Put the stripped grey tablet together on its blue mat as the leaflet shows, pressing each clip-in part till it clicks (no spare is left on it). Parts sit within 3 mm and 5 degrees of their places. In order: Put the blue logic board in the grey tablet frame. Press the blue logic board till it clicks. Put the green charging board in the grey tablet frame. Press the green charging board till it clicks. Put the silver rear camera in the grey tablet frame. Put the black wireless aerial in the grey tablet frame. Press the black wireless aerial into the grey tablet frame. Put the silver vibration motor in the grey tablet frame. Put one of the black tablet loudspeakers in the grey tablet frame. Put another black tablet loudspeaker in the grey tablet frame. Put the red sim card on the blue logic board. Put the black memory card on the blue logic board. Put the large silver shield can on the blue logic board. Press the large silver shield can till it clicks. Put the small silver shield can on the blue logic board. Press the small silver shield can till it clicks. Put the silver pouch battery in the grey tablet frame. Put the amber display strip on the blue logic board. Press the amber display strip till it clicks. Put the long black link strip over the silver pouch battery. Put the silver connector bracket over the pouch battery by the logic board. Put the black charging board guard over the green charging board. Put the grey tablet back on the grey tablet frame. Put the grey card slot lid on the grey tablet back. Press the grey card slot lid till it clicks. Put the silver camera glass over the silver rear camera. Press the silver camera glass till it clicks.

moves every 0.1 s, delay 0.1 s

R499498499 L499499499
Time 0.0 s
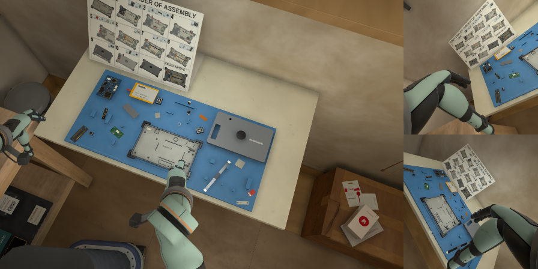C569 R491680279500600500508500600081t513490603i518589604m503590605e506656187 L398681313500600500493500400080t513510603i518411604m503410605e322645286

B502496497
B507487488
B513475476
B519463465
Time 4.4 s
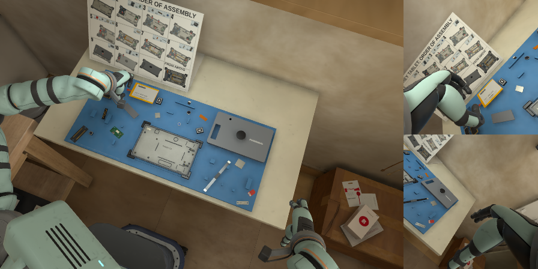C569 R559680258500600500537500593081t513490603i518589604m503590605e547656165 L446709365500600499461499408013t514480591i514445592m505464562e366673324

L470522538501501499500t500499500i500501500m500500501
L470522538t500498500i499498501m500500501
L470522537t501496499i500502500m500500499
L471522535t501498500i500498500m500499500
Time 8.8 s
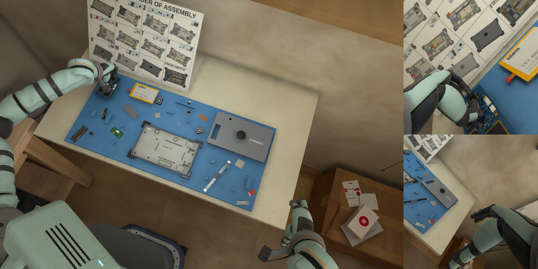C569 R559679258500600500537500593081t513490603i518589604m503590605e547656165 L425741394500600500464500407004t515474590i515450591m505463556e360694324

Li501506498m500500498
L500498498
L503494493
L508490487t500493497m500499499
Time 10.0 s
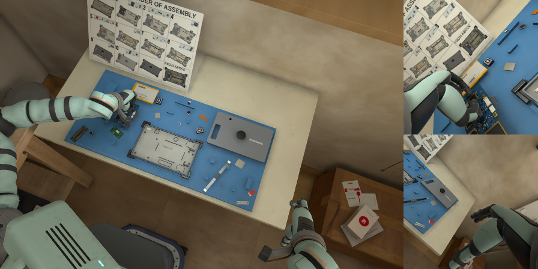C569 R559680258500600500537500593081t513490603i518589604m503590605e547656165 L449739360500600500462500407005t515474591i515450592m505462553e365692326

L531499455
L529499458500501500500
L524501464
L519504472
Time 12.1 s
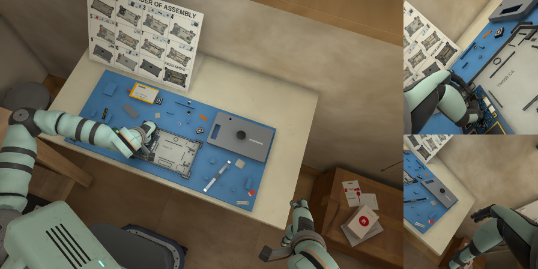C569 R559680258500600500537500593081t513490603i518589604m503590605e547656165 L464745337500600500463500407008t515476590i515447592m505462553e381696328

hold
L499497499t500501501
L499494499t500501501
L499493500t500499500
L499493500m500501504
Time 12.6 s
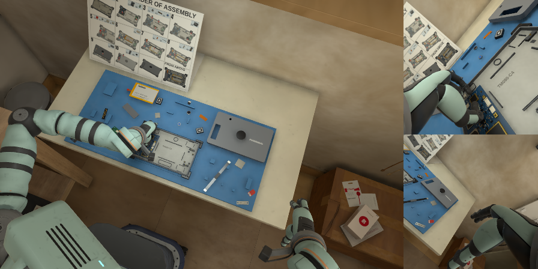C569 R559680258500600500537500593081t513490603i518589604m503590605e547656165 L464744337500600500463500407010t514477591i515446592m505462553e381695328

Lt500498500m500500505
L498497499m500500505
Lm500500505
Lm500500504
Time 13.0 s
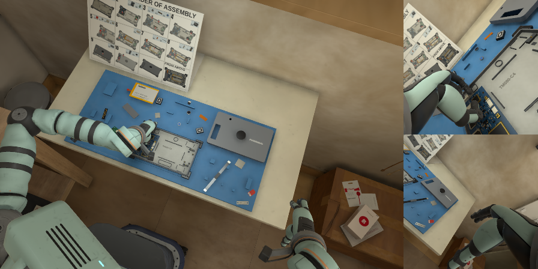C569 R559680258500600500537500593081t513490603i518589604m503590605e547656165 L464743337500600500463500407008t515476591i515446592m505463559e381694328

L499498498t500498500i500502500m500501504
L495498492t500499499i500502499m500500502
L491499486t500496498i501504498m500500499
L489499483t500501500i500501500m500500501
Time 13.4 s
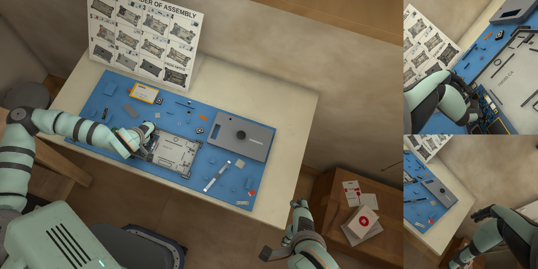C569 R559680258500600500537500593081t513490603i518589604m503590605e547656165 L463743335500600501463501407006t515474590i515447591m505464562e381694328

L490500484t500499500i500502500m499500500
L494503491t500497499i500504499m500500498
L497507497t500501500i500500501m500500501
L499508499t500500501m500500501
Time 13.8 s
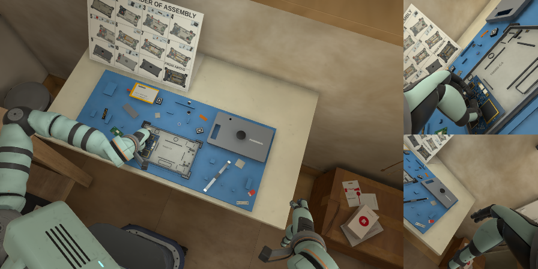C569 R559680258500600500537500593081t513490603i518589604m503590605e547656165 L460744330500600501463501407002t515472590i515450591m505464561e379694328

L499506500t500501501
L499507500
L499509500i499497501
L499509500
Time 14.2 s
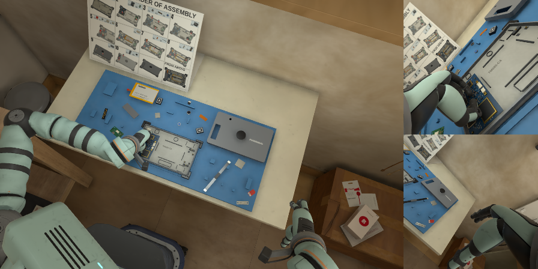C569 R559679257500600500537500593081t513490603i518589604m503590605e547656165 L460746330500600501463501407003t514472589i515450590m505464562e379695328

Lt500501502i499497502
hold
L499507500t501503503i499494503
L499502500t501504503
L499497500t501505504i499493504
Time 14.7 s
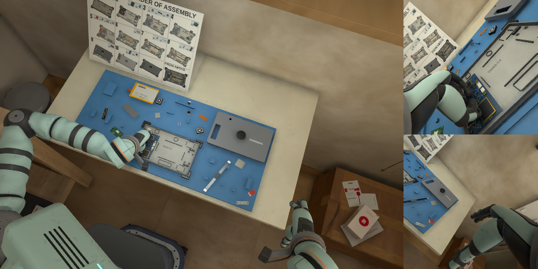C569 R559680257500600500537500593081t513490603i518589604m503590605e547656166 L460746330500600501463501407003t514472589i515449590m505464562e379696328

L499492500
L499489499i499495502
L498491498t500500499i500500499
Li500503498
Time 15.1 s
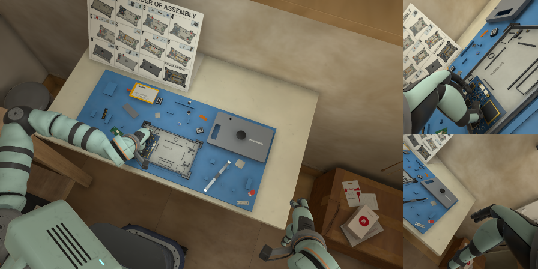C569 R559680258500600500537500593081t513490603i518589604m503590605e547656165 L460743330500600500463500407011t515477592i514443593m505464562e379693328

Lt499498498
hold
hold
Li500501500
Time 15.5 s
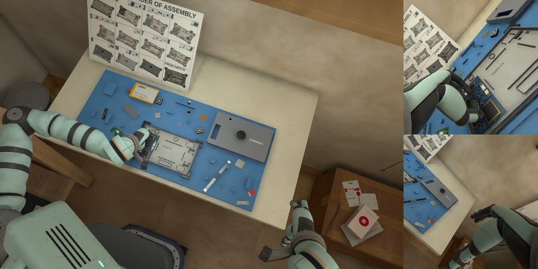C569 R559680258500600500537500593081t513490603i518589604m503590605e547656165 L460743330500600500463500407008t514475590i514445592m505464562e378693328

hold
hold
L499499500
hold
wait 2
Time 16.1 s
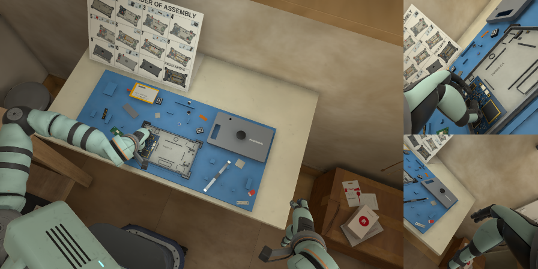C569 R559680258500600500537500593081t513490603i518589604m503590605e547656165 L460743330500600500463500407007t514475590i514446592m505464562e379693328

L496493500500504500500t500501500
L493489501500510500500t501498499i501503498
L488492504500520500500t500499500i500503499
L482497506500530500500i500501500e458503490
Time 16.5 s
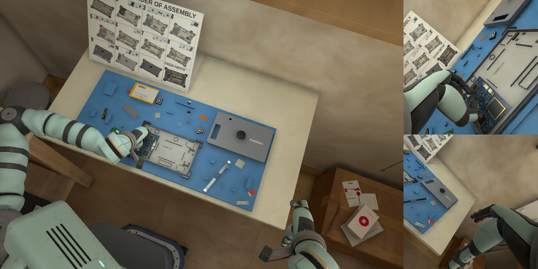C569 R559680258500600500537500593081t513490603i518589604m503590605e547656165 L457740331499600501448500415006t515474590i515447591m505464562e371693327

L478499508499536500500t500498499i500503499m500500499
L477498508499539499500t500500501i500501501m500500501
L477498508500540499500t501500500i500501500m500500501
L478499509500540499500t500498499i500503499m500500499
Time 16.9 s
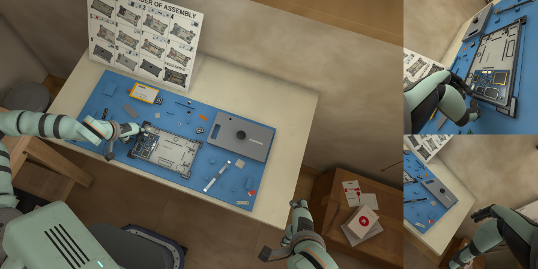C569 R559680258500600500537500593081t513490603i518589604m503590605e547656165 L449740334499600500413499450004t514473590i515449591m505464562e357693323

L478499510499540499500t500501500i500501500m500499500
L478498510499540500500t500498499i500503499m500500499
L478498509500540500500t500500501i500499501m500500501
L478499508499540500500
